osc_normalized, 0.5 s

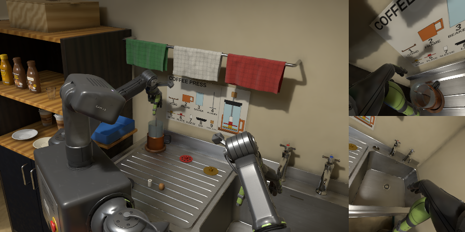R 437 -242 288, 0 0 -100, 100 0 0, 96, tips 15 -12 123, 21 106 124, 4 106 125, -13 107 122, -28 104 102. L 609 560 235, 0 0 -100, -72 -70 0, 96, tips 15 9 124, 24 -103 125, 6 -102 125, -10 -40 66, -22 -39 59. Base. Camera -174 -671 832, 54 74 -40, 82 -57 4

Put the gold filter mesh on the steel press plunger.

[0.000, 0.000, 0.000, 0.000, 0.000, 0.000, -1.00, 0.000, 0.000, 0.000, 0.000, 0.000, 0.000, 0.000, 0.000, 0.000, 0.000, 0.000, 0.000, 0.000, 0.000, 0.000, 0.108, -0.443, -0.013, 0.004, -0.005, -0.216, -0.01, 0.001, -0.116, 0.002, 0.000, 0.119, -0.001, 0.000, 0.120, 0.000, 0.000, 0.000, 0.000, 0.000, 0.000, 0.000, 0.000, 0.000, 0.000]
